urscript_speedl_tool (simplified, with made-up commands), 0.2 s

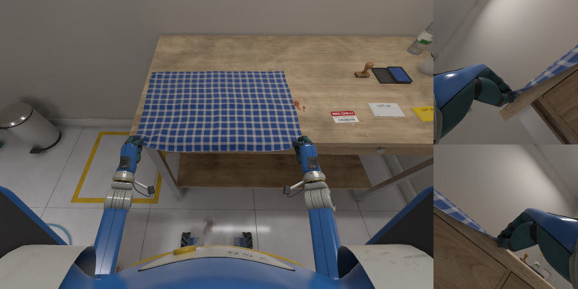R 299 603 383, 0 53 85, -1 -85 53, 0, tips 14 38 125, 22 48 125, 4 50 126. L -286 602 384, 0 53 85, 0 85 -53, 0, tips 14 -39 125, 20 -52 126, 4 -49 125. Base. Head 0 58. Camera 1498, 0 85 53, 100 0 0

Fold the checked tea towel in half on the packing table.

right: speedl(in_tool([-0.005, 0.082, -0.069, 0.37, 0.01, 0.02]), a=5)
right: rq_move(255)
right: set_thumb([0.000, 0.000, 0.000])
right: set_index([0.000, 0.000, 0.000])
right: set_middle([0.000, 0.000, 0.000])
left: speedl(in_tool([-0.003, -0.086, -0.066, -0.38, 0.00, 0.00]), a=5)
left: rq_move(255)
left: set_thumb([0.000, 0.000, 0.000])
left: set_index([0.000, 0.000, 0.000])
left: set_middle([0.000, 0.000, 0.000])
set_base([0.000, 0.000, 0.00])
set_head([0.00, 0.00])
